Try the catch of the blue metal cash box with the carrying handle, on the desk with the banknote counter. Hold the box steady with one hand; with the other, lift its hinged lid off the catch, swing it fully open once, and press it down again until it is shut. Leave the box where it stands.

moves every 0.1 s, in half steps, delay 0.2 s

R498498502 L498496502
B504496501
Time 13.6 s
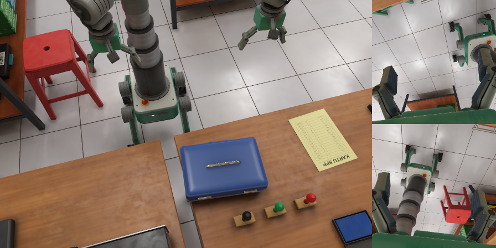C562 R444659385500600500402500480116e390548419 L556666411500600500402500480116e596582480

B513488503
B525477506
B533470509
B536467509
B532471508
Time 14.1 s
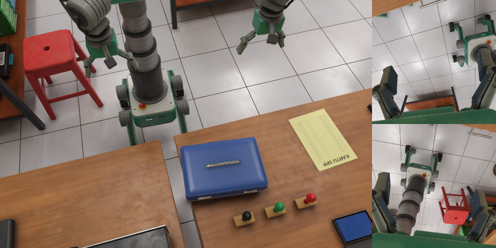C562 R441659375499600500402499479116e384548407 L552667403499600500402499479116e589581470

B522480505
B510493502
hold
hold
hold
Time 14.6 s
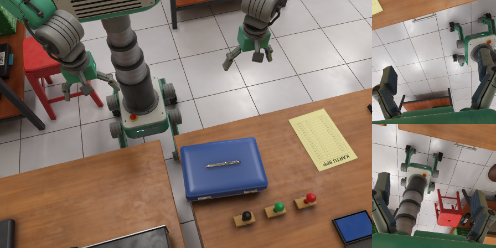C562 R432660362501600501403501477116e379548395 L543665391501600501403501477116e582582462

hold
hold
hold
hold
hold
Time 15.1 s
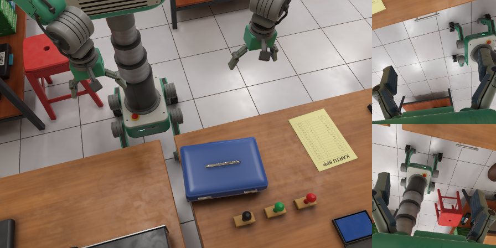C562 R435659363500600500403500477116e379548395 L546666393500600500403500477116e583582462

hold
B500500500
Re483512474
Re460524453
Re452532445
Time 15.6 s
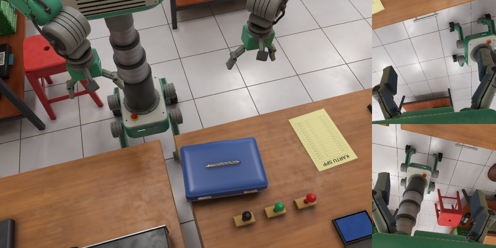C562 R435659363500600500403500477116e378549393 L546666393500600500403500477116e583582462

Re452538443
Re455544442
Re457548442
Re461554443
Re462562443
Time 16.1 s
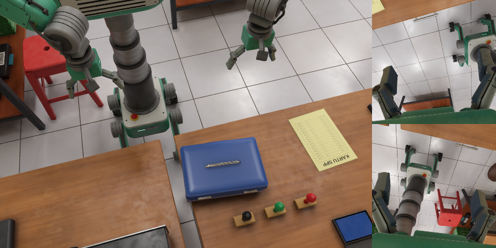C562 R434659363500600500403500477116e367556381 L545666393500600500403500477116e583582462

Re464568446
Re468572449
R498498502498500498460e477556463 L495498497497504504460
R502498502495500493460e485526483 L490500488493510513460
R505496505490500488460 L486504481492514521460
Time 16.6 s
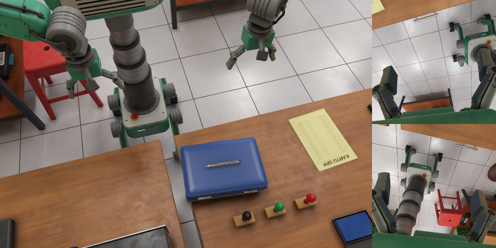C562 R434659363500600500403500477116e355573367 L545666392500600500403500477116e583582462

R507496506489500485500 L484508478489518526460
R507498506489498485500 L482508476486520528460
R507498504489498485460 L481508474484518527460
R507496504489498485460 L481508472482518527460
R507496504489498485460 L479508471480518527460
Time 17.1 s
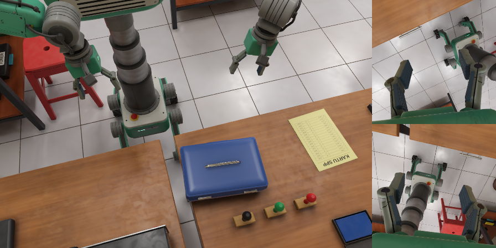C562 R437659363513599490403510476076e351574367 L541669385475596491403474496069e588593465

R507498504489496485460 L479510471477516524475
R507498504487496485460e492502500 L479510471477516524500
R509498506487496485460 L479510471475516523500
R509498504488496487468 L479512471473514521500
R509498504488494487500 L479512471472514519500
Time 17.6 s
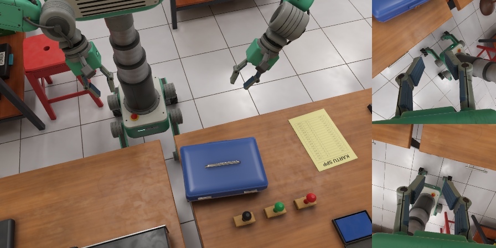C562 R440659364526594479406520471019e348573368 L536672377451584479413454518025e592603465

R511498506486494487500 L477512471468512516500
R511498504486494487500 L477514471467510514500
R511500504488492489500 L477514471465508511500
R513502505488492489500 L477516471464506507500
R513502505486492491500 L477516473463504501500
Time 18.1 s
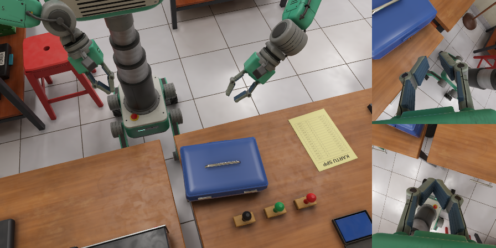C562 R443659365538588470411526463000e348572368 L531677368437568463423451542021e593612464

R513502505486492491500 L478516477464504497500
R515502505485490493500 L478518479465502491500
R518504504485490493500 L480518480466498485500
R518504504485488495500 L481516484467498481500
R520506504486488497500 L480516486469498480500
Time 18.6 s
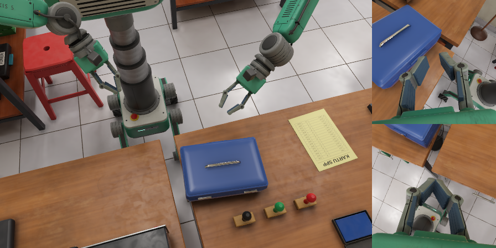C562 R448661366547580463417527452000e352574366 L525683361439556444423472557021e593617460

R522508504486488497500 L480514488472498478500
R522510502486488497500 L482512490475496474500
R522512502486488499500 L485510493477494471500
R522512502485488501500 L491510496478494469500
R526516503485488501500 L493512496480496469500
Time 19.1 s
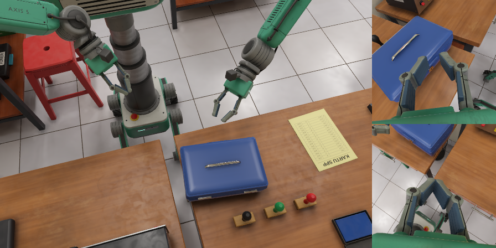C562 R455664366553574458423521439000e359578363 L521688358452551429419505558021e585600443

R532520502487488502500 L493512496480496467500
R535524501487486504500 L492510498482496468500
R536526501487486505500 L492510500482496468500
R537530499489490506500 L491508502484496466500
R537534497491490504500 L493508503484496466500
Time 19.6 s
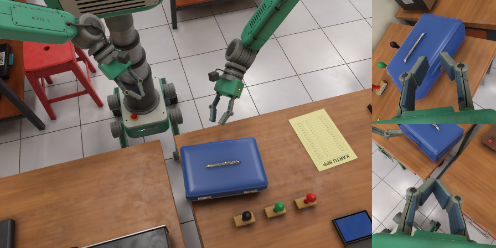C562 R464670366556570456431510428000e371583361 L520692357470549418424539552021e570591423

R535534497493492503500 L491508502486496467500
R533534497495494503500 L491508502486496467500
R533534497495494503500 L491506504487498465500
R532536494496494501500 L493506505487498465500
R532538494496496501500 L495506505487498465500
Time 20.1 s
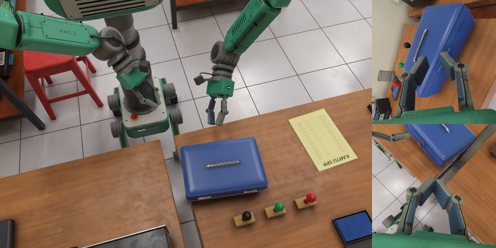C562 R475681365556570456436503423000e384590360 L518695357487545411440568543021e556592408

R532538494498498502500 L495508505489498465500
R532536492 L495506505489498465500
R530538492498498500500 L493506507489498465500
R528538491 L493506507489498465500
R528538491 L495504505489498465500
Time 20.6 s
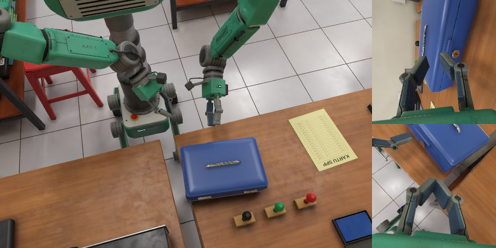C562 R484692362557570456438500422000e394601359 L517697359502536407465588533021e542598397

R528538493 L496504507489500465500
R524536493 L496504507490500467500e467534479
R520530494 L494502507493500474500
R513518496 L495500505495500483500
hold
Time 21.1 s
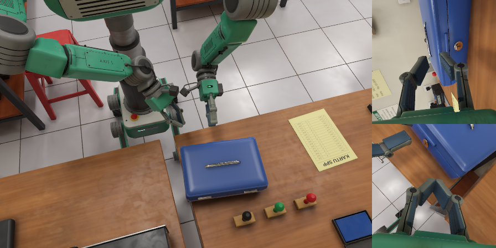C562 R492703359557569455438500422000e400611360 L517699360512526404493597525021e532607390

hold
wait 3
R496494501 L498494502
hold
hold
R498496502
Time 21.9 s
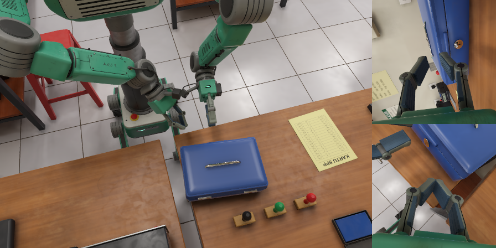C562 R492704359557569456438500421000e401612360 L516699360513524404496597524021e531608389

hold
R502500500 L498500500
R527522485 L500524482495498497500
R557546469500500502500e553544521 L504552462488498498500
R567552462e558550526 L507552456490500498500
R562544468e543558521 L508532461494500499500
R546528477 L502512472
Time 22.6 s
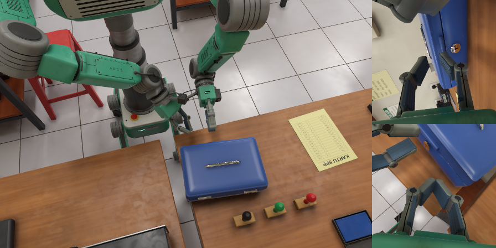C562 R501710355556570456438500421000e409619363 L517707355514519403497598519021e529618388

R529516479e513544507 L498502479e498504500
R516506483 L497496483e500498500
R506504491 L498496489500500500479e504498501
R503498496 L497496493
L499498494
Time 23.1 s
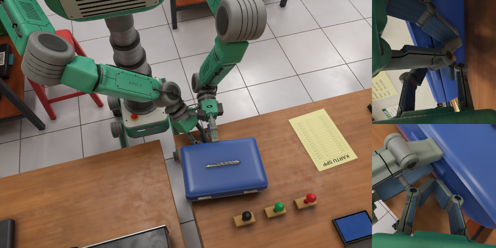C562 R511717348556570456438500421000e413627365 L518710348514517403498598517021e529619387

hold
R498498498
hold
hold
hold
hold
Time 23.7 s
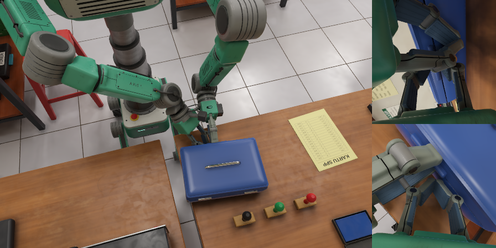C562 R511717348556570455438500421000e413628366 L518710347514517402498599517009e529619387

R499500494 L498498502
R500502490 L498498508
R499504485 L498496512502500498500
R498504481 L497494514504500499500
L497490514506500499500
L497486514508500502500
L497484516508500502500
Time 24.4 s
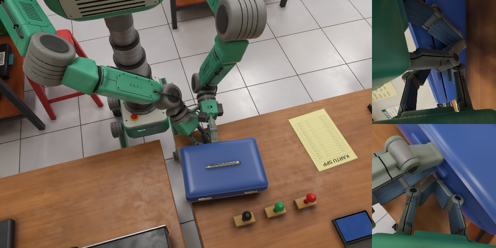C562 R511718348557570457439500421000e413628366 L518709347514519403497598519009e529617387

R497500483 L497484516508500500500
R496498491 L498486512508500500500
R495494497 L497486505508500500500
R494492499 L499488506506500501500
L499492506
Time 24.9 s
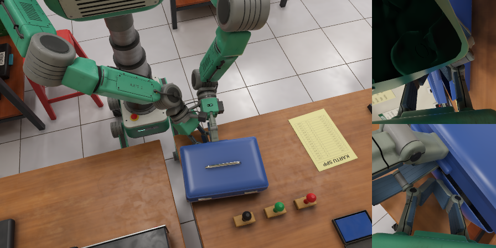C562 R511718348557570456439500421000e413628366 L518707347514525404497597525009e530612388

R496494499
hold
L499494506502500500510
L498482502506500499509
L498466498512500500500
L500450490516500501500e510422522
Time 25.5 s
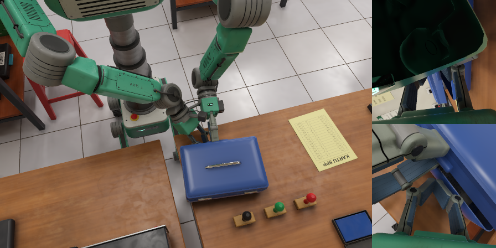C562 R511718348556570456438500421000e413628366 L518705347514528405496596528009e529607389

R496496499498500500500 L502438482520500502500
L503432474522500502500
L503430466524500503500
R498498502 L503430454526500503500
L505432444528500504500e483416552
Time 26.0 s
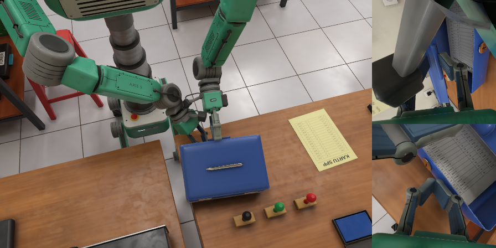C562 R511717348557570456439500421000e413628365 L519692343513544411494590544019e530588395

L506436440528500504500e477432544
L507442434528500504500e463450529
L508450430528500504500
L506458428526500503500
L508468430526500503500
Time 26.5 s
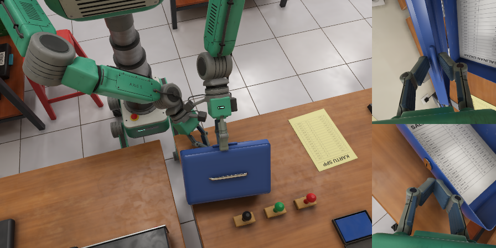C562 R511717348556570456438500421000e413628365 L522675325510568427491573567018e520565408

L508476430526500503500
L508484432524500503500
L505490436524500503500
L506496442526500503500
R498496500 L504498448528500504500
